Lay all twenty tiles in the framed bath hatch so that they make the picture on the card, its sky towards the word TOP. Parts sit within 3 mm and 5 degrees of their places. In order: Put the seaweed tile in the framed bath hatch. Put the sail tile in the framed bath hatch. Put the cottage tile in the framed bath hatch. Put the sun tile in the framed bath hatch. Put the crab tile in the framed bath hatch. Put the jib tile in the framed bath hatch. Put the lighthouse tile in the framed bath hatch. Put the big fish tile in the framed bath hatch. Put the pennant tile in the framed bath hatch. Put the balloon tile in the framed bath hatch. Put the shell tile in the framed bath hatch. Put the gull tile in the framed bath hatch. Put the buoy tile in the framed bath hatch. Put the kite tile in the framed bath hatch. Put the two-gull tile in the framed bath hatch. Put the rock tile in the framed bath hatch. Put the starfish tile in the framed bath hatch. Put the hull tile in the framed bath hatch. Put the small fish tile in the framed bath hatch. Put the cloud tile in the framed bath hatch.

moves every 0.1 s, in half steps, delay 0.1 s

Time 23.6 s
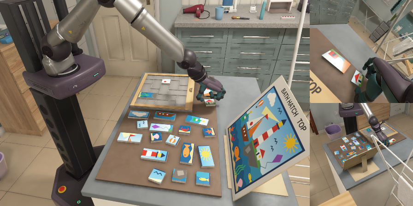C536 R551637442500600500600500502037t515511613i515583614m506544574r490540566l479539560e459524439

R497500498
hold
hold
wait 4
R496518502t501505494i501495494
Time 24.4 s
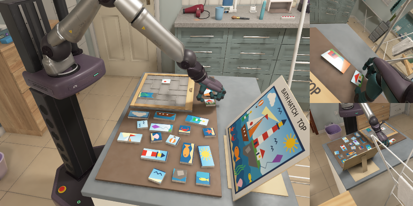C536 R551638442500600500600500502037t515511613i515583614m506544574r490540566l479539560e460524440

R496534502
R496534502t501504495i501496495
R497522501t501504498i501496499
Rt501505499i501495500
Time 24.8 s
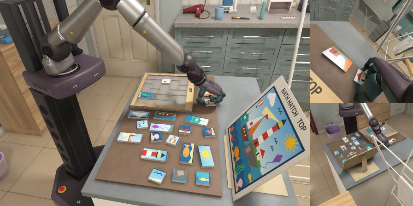C536 R551642442500600500600500502028t516517607i516576608m506544574r490540566l479539560e461527440

Rt500505500i500495500
Rt500504500i500495500
Rt500500499i500498499
R498498499t501504499i501495498m500500498r500501498l500501498
R498494499t501508498i502492497m500500497r500500497l501500497
R498482499i501492497m500500497r500500497l501501497
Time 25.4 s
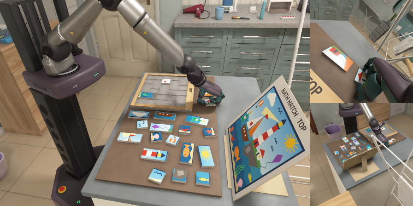C536 R551643442500600500600500502022t517520606i517572607m506544572r490540564l479539558e462527440

R494468501500504500500t500510498i501490497m500500497r500500497l501501497
R479458505500518500500m500500497r500500497
R462454510500534500500m500500497r500500497l500500498
R442460514500554500500m500500497r500500497l500500498
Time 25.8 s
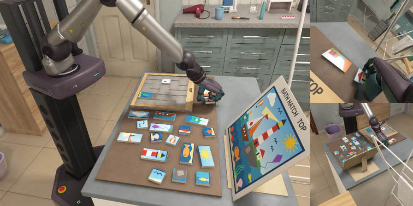C536 R549638443500600500600500494022t516521607i517572608m506544568r490540561l479540555e460522446

R426468517500568500500
R416472518500580500500t501510497m500500497r500501497l500501498e468476715
R410472519498588499500e458498725
R407472516498592499500m500500497l500501498e449516717
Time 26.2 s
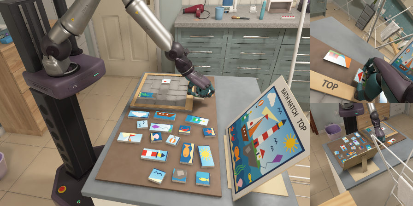C536 R536634446499600501590502456022t517521607i517572608m506544565r490541557l479541552e455517477

R404474520497596498500m500501498r499501499e442534703
R391480522497610498500
R372486529497626498500
R362496532496632499500r500502499e434574654
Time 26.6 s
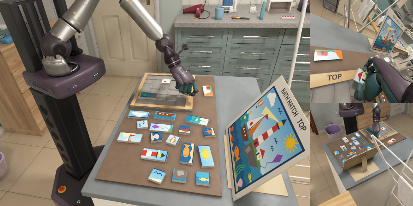C536 R520632450499600502552502414023t517521607i517572608m506545563r490542556l478542551e446523507

R365508532496630499500
R387518525497608501500
R414522519497582501500
R446518512499552502500
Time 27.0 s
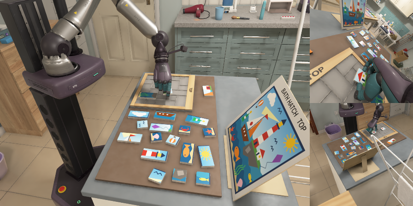C536 R501634454501600500493501400023t517521607i517572608m506545563r490543556l478542551e439532522

hold
hold
hold
R496500499
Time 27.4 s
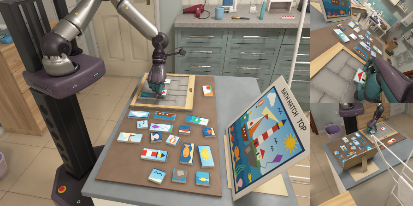C536 R498635455500600500481500402023t517521607i517572608m506545563r490543556l478542551e439534524

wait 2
R497508501
R497518501
R497522501
R497520501
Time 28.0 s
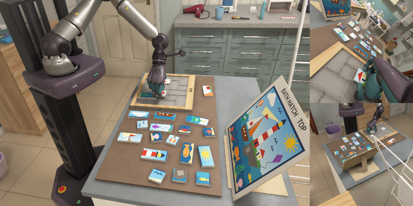C536 R498637455500600500481500402023t517521607i517572608m506545563r490543556l478542551e440535524

R497514501
hold
hold
hold
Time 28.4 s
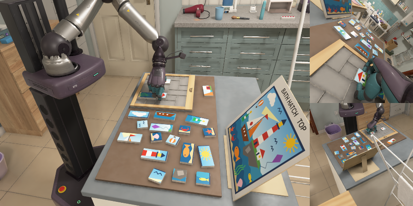C536 R498639455500600500481500402023t517521607i517572608m506545563r490543556l478542551e441536524

R498498499
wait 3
Rt500506498i501494498
R498496499t500501500i500499500
Rt500498500i500502500
R498492499t498496500i499504500
R498484499t498492503i499508503m500500502r500499501l500499501
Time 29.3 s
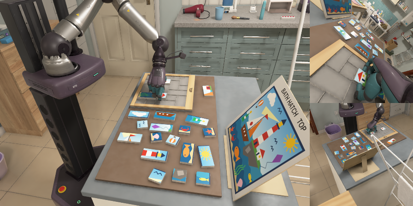C536 R498639455500600500481500402025t517519607i516574608m506545563r490543556l478542551e441536524

R498474496t500489512i499515516m500499506r500499502l501498503
R503466481t500483516i499525516m500500506r500498506l501498505
R514460459500498500500t500480512m500500506r500499504
R528460420500496500500t502485505m500500505r500497504
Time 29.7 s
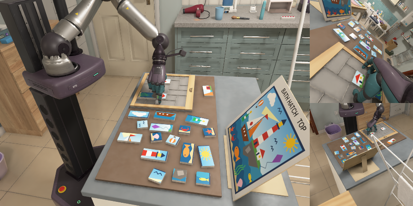C536 R499634453500600500481500402059t515499623i515601625m506544570r490541561l479539556e441533522

R541462386500494500500t501494501m500499504r500498503l500500502
R552468356500492500500t499498500r500499503
R558472339500490500500m500500501l500500502
R562478330498488499500r500500502l500500502
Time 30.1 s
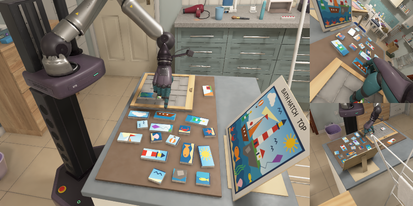C536 R507629433500600500485500401066t515491624i515602625m506543574r490539564l479539558e451531510

R563484325498488499500r500501502
R564490324498488499500
R562496322498490499500
R562504322499490497500
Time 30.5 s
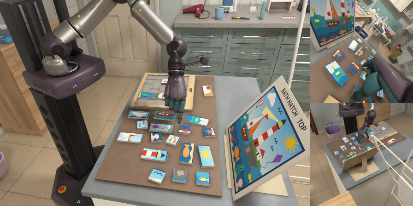C536 R517627406499600500491500400067t515491624i515602625m506544574r490540566l478539559e464534491

R561512324499490497500
R560520333499490497500
R555524348499490497500
R542528381501492498500
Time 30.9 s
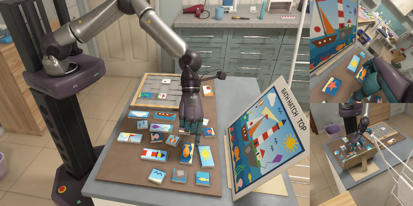C536 R527630379500600500496500400067t515491624i515602625m506544574r490540566l478539559e473541468

R530526414500494500500
R516518451
hold
R501502491499498497500
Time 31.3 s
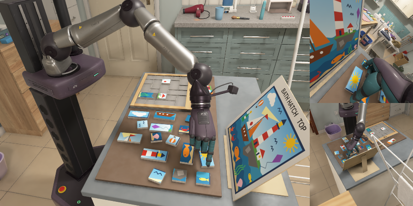C536 R531633368499600500499500400067t515491624i515602625m506544574r490540566l478539559e475547457

hold
hold
hold
R499520502t500505500i500494500
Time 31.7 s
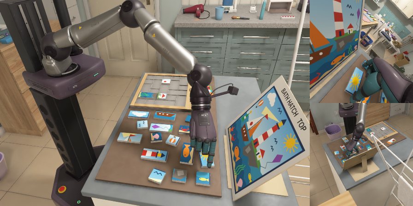C536 R531633368500600500500500400067t515491624i515602625m506544574r490540566l478539559e475547457

R499536502
R499536502t500505500i500494500
Rt500504500i500494500
Ri500494498
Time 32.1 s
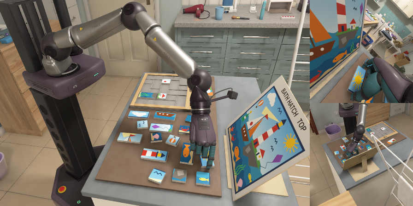C536 R531638368500600500500500400058t515496624i515595625m506544574r490540566l478539559e476549457

Rt500507501i500493501r500500499
Rt500514502i501487502m500500497r500500497l501500498
Rt500521501i501481502
Rm500500497r500500497l501501497
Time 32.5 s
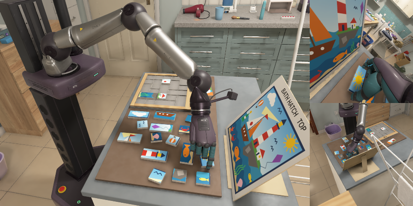C536 R531638368500600500500500400056t515498624i515593625m506544572r490540564l479539558e476549457

R497496501t501520501i501480501m500500497r500500497
R497484501m500500497r500500497l500500498
R496470502500498500500m500500497r500500497l500500498
R495458514500484500500
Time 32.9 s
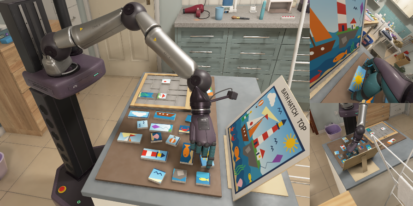C536 R531637368500600500500500400055t515498624i515593625m506544568r490540560l479540555e475548457

R491452530500466500500m500500497r500501497l500501498
R487456559500436500500
R484462584500408500500m500500497l500501498
R479470602500390500500m500501498r499501498l500501498
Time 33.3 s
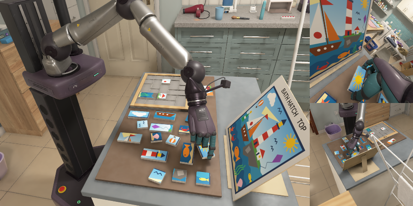C536 R530630375500600500528501404055t515498624i515593625m506544565r490541558l478541552e469534459

R479476609500380500500
R481478613501380498500e378384374
R485480611499380497500m500501499r500502499e375416350
R486480609499382497500e375450338
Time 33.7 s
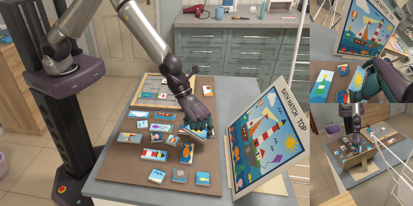C536 R527628392498600501580502440056t515498624i515593625m506545563r490542556l478542551e452515443

R484482610499380497500e382482333
R484484612501376496500e394512336
R483484617503370495500e410540344
R482486623503362495500e435562361
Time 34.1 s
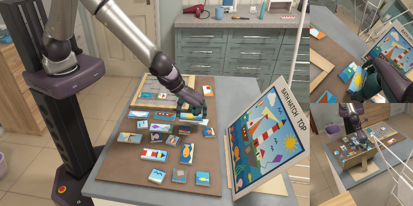C536 R524627411498600499600502502056t515498624i515593625m506546563r490543555l478542551e436513419

R481490625505356496500e464576386
R478496628505354496500
R477506622506358499500
R477516615504368501500
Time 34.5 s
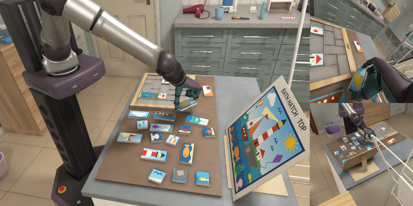C536 R522627429500600498576501565056t515498624i515593625m506546563r490543555l478542551e432521407

R481524596504390501500
R485526572502418501500
R489520545502448501500
hold
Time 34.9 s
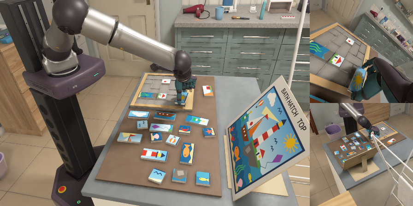C536 R520630444500600499525501597056t515498624i515593625m506546563r490543555l478542551e441534403

hold
hold
R497500501
hold
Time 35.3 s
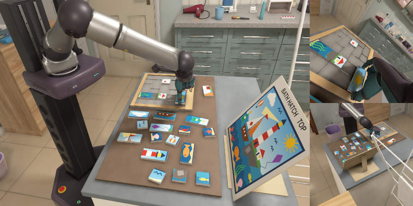C536 R519631445500600500520500598056t515498624i515593625m506546563r490543555l478542551e442536403

R497500501
R497506501
R498514503
R498518503
R498518503
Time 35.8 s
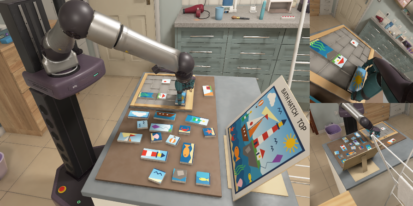C536 R519633445500600500520500598056t515498624i515593625m506546563r490543555l478542551e442536403

R497512501
hold
hold
hold
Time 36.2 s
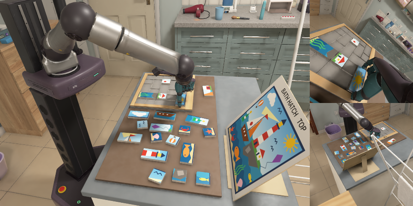C536 R519635446500600500520500598056t515498624i515593625m506546563r490543555l478542551e443538403

Rt500518501i501483501
Rt500508501i501492501
R497496501t500499500i500501500
R497492501t500497500i500502500
R497484501t500496500i499504500
R497476501t500495500i500507500m500499504r500499502l500499501
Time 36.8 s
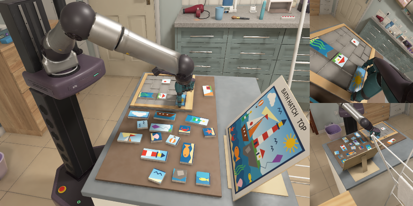C536 R519634446500600500520500598061t515495624i515597625m506546563r490543555l478542551e443537403

R498478499m500498507r500498506l501498505
Rm500498507r500499504l500499504
Rm500500506r500497504l500499503
Rm500500505r500498504l500500502
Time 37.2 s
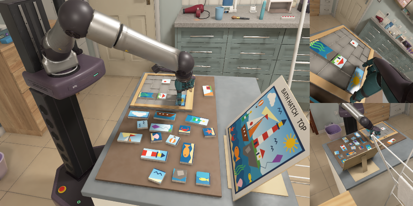C536 R519631446500600500520500598066t515491624i515602625m506543571r490541561l478540555e442536403

R497498501
Rl501500502
R497496498t500506500i500493500r500501503l501499503
R498484489t500512500i500486497
R498472474t500512498i500487495
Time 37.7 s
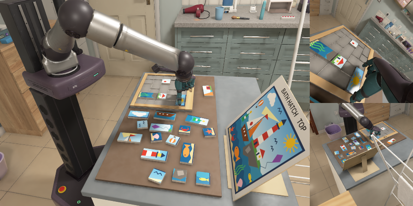C536 R519631445500600500520500598059t515496625i515596625m506543574r490540566l479539559e442535403

R497472452t500510493i500492493
R497480430t500506493i500495493
R496492410t500503494i500497494
R495502400t500503496i500500499
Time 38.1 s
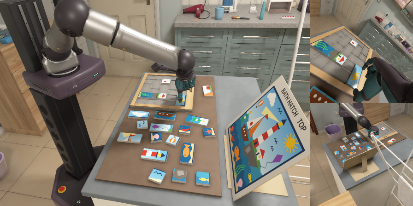C536 R519627438500600500520500598040t515509618i515583616m506543574r490540566l479539560e439535401

R495512393t500505498i500497500r500500499l500500499
R496520391500502500500t499501497i500500499l500501500
R496528391t500500498l500500501
R495530393l500500501
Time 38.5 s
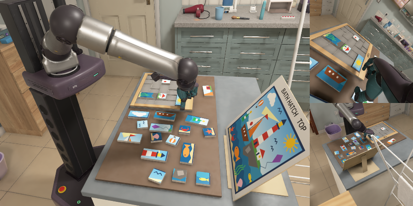C536 R519630421500600500521500598036t515512614i515582615m506543574r490540566l479539559e437541397

R495532400
R495530407
R496528427
R497526447
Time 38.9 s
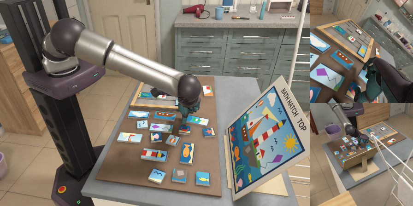C536 R519635405500600500521500598037t515511613i515583614m506543574r490540566l478539560e438548393

R497518469
hold
hold
hold
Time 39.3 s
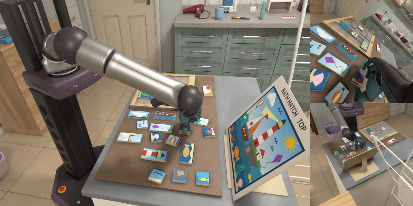C536 R518638400500600500521500598037t515511613i515583614m506543574r490540566l478539560e438551393

hold
hold
hold
R499498502
R501498503
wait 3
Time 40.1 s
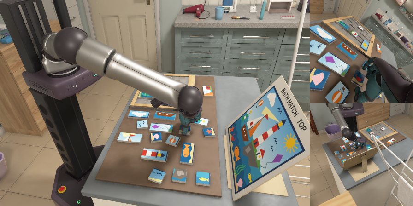C536 R519638400500600500521500598037t515511613i515583614m506543574r490540566l478539560e438551393

hold
R499518502t501504493i501495493
R499536502500502500500
R499536502t500504495i500496495
Rt500505498i500496499
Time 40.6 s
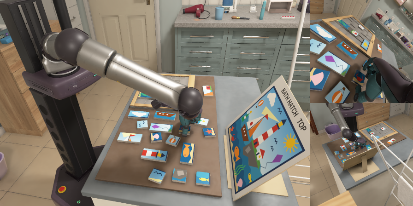C536 R519641400500600500521500598030t516516607i516578608m506543574r490540566l478539560e439553393

Rt501505499i501495500
Rt501505500i501495500
R497500501i501495500
Rt499500500i500498500l500500499
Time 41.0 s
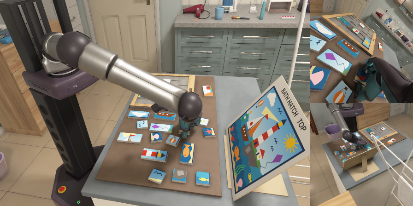C536 R519643400500600500522500598023t516520607i517573608m506543574r490540566l478539560e439554392

R497498501t500504499i500495498m500500498r500500498l501500498
R497494501t500508498i501492497m500500497r500500497l501500497
R497484501t501508498m500500497r500500497
R498470503t501510497i501490497m500500497r500500497l501500497
R492458519500508500500m500500497r500500497
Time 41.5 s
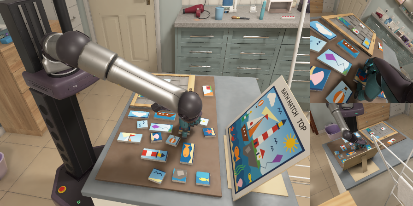C536 R519641400500600500522500598022t516521606i517572607m506544570r490540562l479539556e439552393

R484454538500518500500m500500497r500500497l500500498
R471456572500534500500m500500497r500500497l500500498
R456462603500548500500
R446466630500562500500m500500497r500501498l500501498
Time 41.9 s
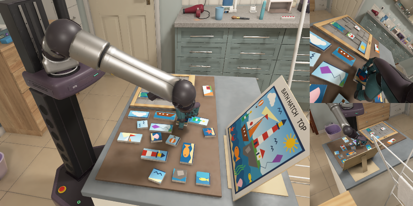C536 R516634409500600500536500593022t517521606i517572607m506544567r491540559l479539554e432541393

R439472647501570498500
R435480656501576498500
R433488660501576498500m500501498r499501499l500501499
R433494660500578500500
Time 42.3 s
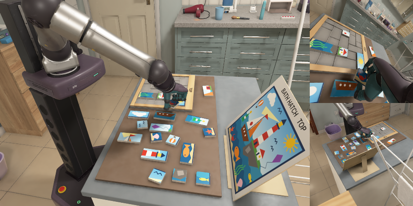C536 R507631433500600500569500572022t517521606i517572607m506544564r490541557l479540552e423522401

R433498660500578500500
R433500660500578500500r500501499l500501499
R432500657500578500500
R434498654501576498500e548436668
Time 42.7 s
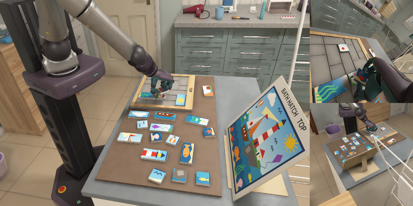C536 R497631459499600501593501537023t517521606i517572607m506545563r490542556l478542551e428507422

R436498648499574497500e549454663
R438508637498570499500e555480646
R440518624497566501500e565504629
R449524601497554501500
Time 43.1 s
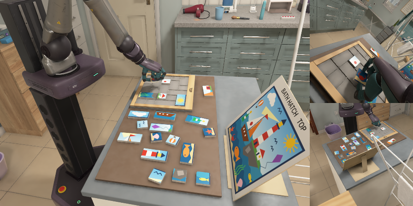C536 R488632482501600501600500499022t517521606i517572607m506545563r490542556l478542551e436502445

R458524576497540501500
R472518544497524501500
R484510523
hold
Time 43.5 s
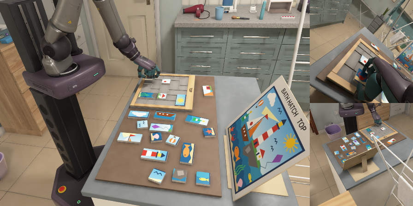C536 R483635492500600500598500481023t517521606i517572607m506545563r490542556l478542551e444506455

hold
hold
hold
R498510499
R499518497
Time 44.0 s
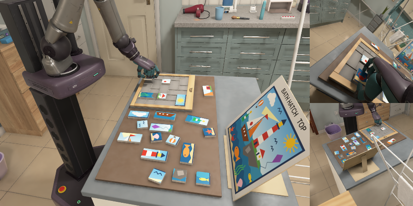C536 R483635492500600500598500481023t517521606i517572607m506545563r490542556l478542551e445506455

R499522497
R499518497
R498512499
hold
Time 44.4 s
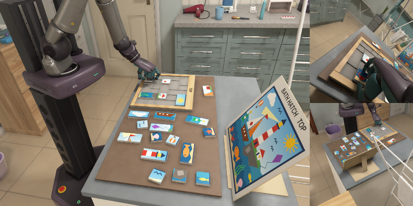C536 R483638492500600500598500481023t517521606i517572607m506545563r490542556l478542551e448508455

hold
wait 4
R497500498
hold
hold
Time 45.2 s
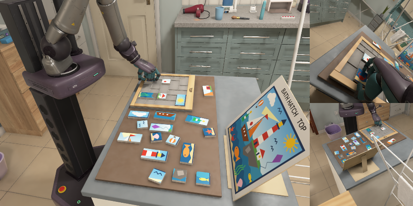C536 R483639492500600500598500481023t517521606i517572607m506545563r490542556l478542551e449509455

hold
Rt500505499i501495499
R497498501t499500500i500499500
R497496501t500498500i500502500
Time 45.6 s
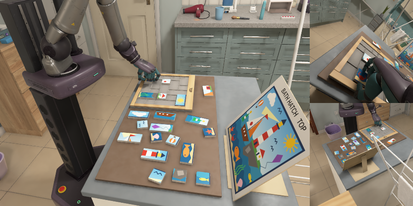C536 R483639492500600500598500481023t517521606i517573608m506545563r490542556l478542551e449509455

R497494501t498496501i499504500
R497484501t499491505i499510506m500499503r500499502l500499501
R499474497t499492506m500500506r500497503l500500503
R516464491i499505504m500500506r500499506l500499503
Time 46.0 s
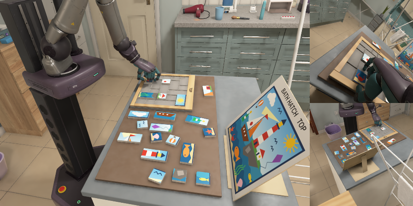C536 R483637492500600500598500481035t515513611i515582613m506544566r490541558l478541552e447508455

R537458484500498500500m500500506r500500504l501498506
R572458472500496500500m500499505r500500503
R606462458500494500500t500500501m500500504r500500502l500500503
R635474447500494500500r500500502l500500502
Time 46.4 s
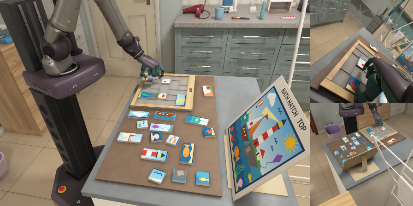C536 R492631488500600500598500482038t515511613i515583614m506543573r490540563l478540558e441504453

R652484439501494498500m500500501r500500502e525524466
R662496436501494498500r500500502e545538465
R664504433501492498500r500500502e557550466
R666514434501492498500e565562469
